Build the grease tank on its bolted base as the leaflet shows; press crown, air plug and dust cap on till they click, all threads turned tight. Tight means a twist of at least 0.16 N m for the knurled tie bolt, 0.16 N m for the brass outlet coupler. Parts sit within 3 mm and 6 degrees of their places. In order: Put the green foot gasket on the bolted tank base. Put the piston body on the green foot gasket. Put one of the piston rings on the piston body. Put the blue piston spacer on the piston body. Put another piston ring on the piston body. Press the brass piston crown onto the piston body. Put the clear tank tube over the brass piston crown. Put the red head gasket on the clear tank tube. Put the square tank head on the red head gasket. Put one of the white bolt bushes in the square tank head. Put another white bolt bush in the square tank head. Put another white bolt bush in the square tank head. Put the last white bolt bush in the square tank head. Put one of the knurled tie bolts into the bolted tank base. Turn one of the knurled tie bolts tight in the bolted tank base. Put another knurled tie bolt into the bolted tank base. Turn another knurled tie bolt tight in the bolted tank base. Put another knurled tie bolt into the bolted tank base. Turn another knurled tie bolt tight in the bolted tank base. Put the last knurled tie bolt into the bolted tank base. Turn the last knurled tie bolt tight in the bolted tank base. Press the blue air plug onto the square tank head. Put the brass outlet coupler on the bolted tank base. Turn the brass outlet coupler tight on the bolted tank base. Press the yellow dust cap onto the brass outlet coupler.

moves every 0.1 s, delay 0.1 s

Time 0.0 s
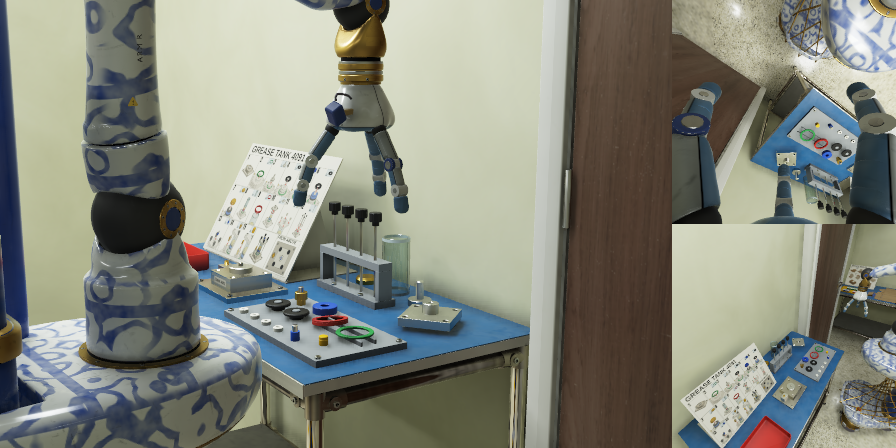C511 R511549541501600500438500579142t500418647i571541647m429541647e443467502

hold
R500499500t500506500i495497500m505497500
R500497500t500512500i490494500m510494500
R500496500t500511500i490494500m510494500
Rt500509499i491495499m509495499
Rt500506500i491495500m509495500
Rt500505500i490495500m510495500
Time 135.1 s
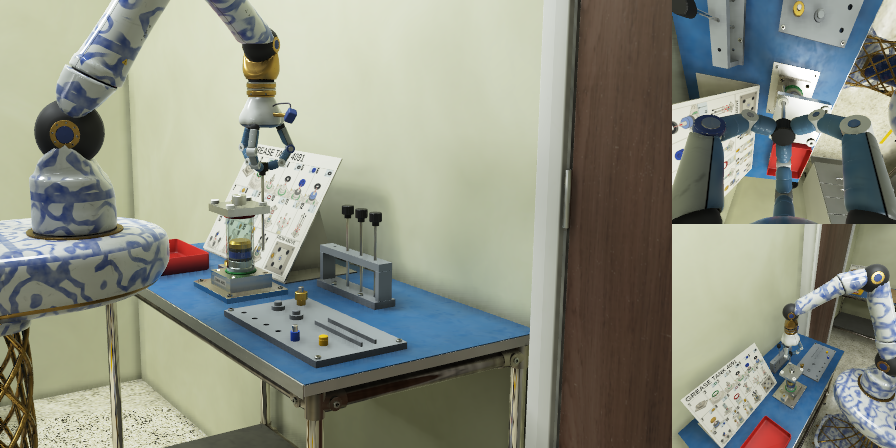C511 R465560694501600499403501475019t500482631i515508632m485508632e432462630

hold
R500507499
R501515499
R501520500
R500521500500501499500
R499518500
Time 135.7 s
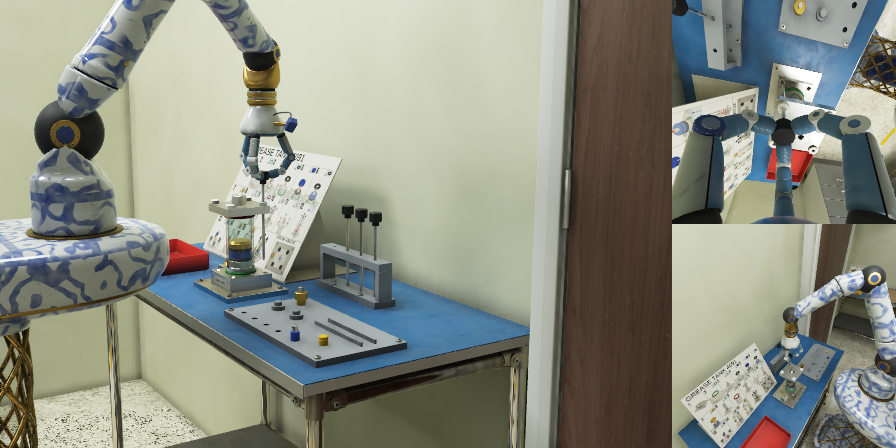C511 R465566694501600499403500475019t500482631i515508632m485508632e435463631

R500512500
R500509500
R500508500
R500505499
hold
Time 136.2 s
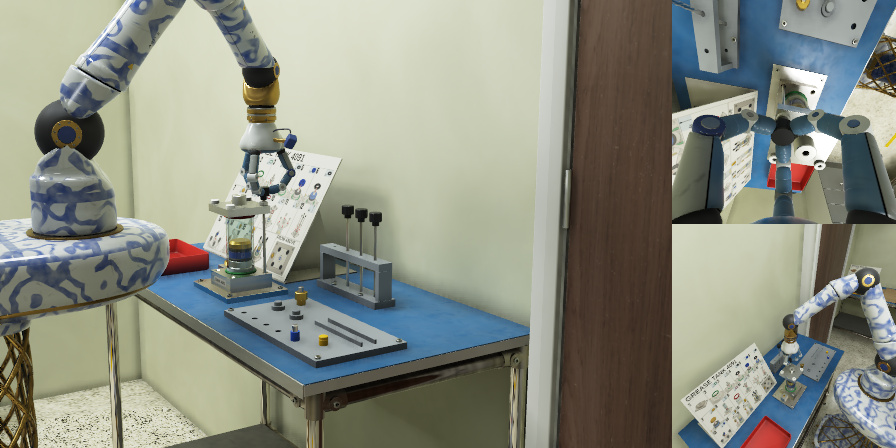C511 R465573695502600499403501476019t500482631i515508632m485508632e438466633

hold
R500503498500513500500t500516489i478487480m522487481
R500503499500529500500
R500502499499542500500
R500502499499551500500
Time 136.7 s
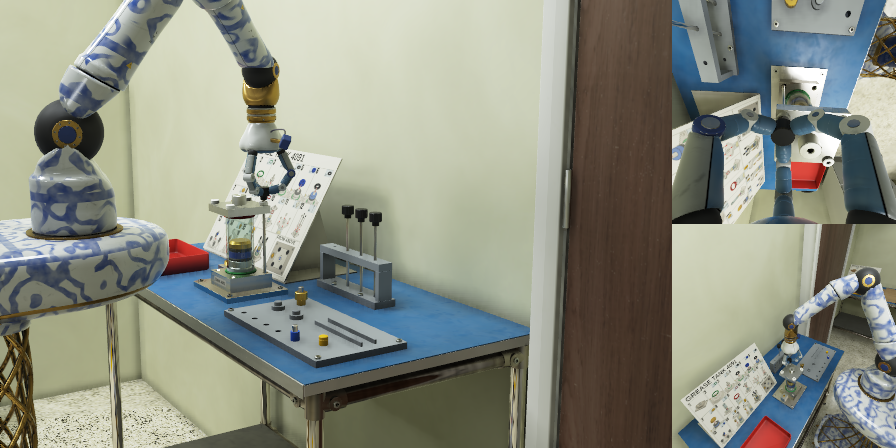C511 R465573695502600500400502497019t500482632i515508632m485508632e436465634

R500502499500555500500
R501502499500557500500
R501502499500557500500
R500502499499557499500
R500502499499557499500
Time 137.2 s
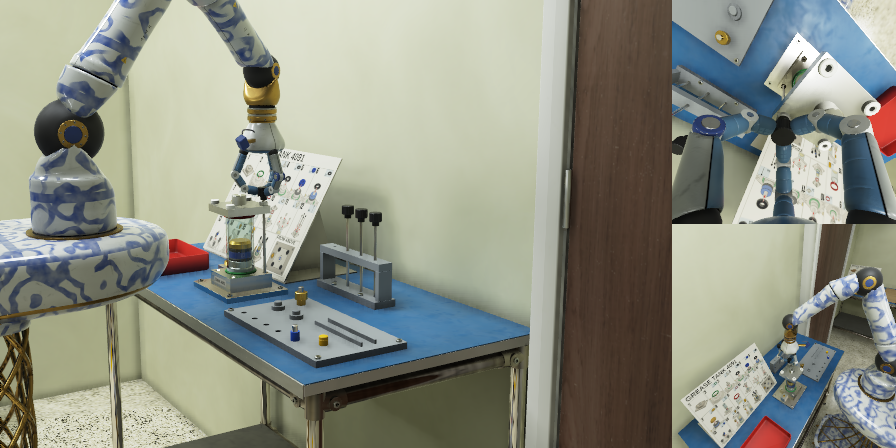C511 R465573695501600500446501584019t500482631i515508632m485508632e430463639

R500502498500556500500
R500502498500556500500
R500502498499557500500
R500502498499556499500
R500502498500556499500
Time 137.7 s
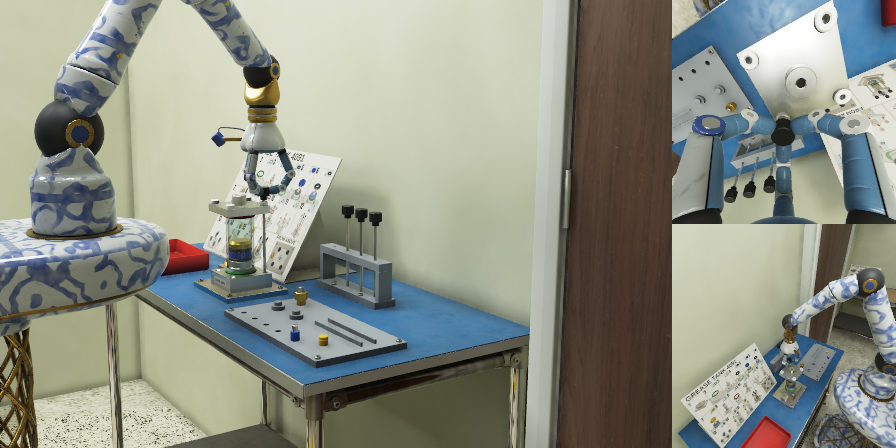C511 R466572695501600499548500588019t500482632i515508632m485508632e425462644

R499502498500557500500
R499502498500557500500
R499502498499557499500
R499502498499556499500
R499502499500556500500
